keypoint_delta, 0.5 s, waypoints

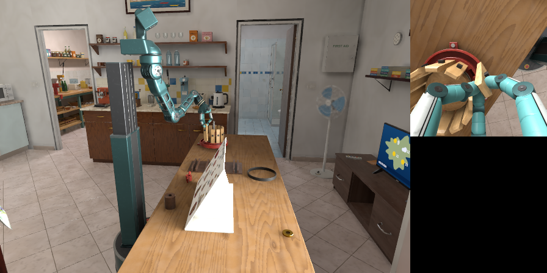R 4 449 1861, 10 98 -16, -98 12 14, 5, tips 0 -6 147, 16 9 152, -6 3 148. Base. Camera 635, 0 28 96, 100 0 0

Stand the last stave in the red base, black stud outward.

R517509525525497499478503505t500519486i460477465m530483472 B500500500
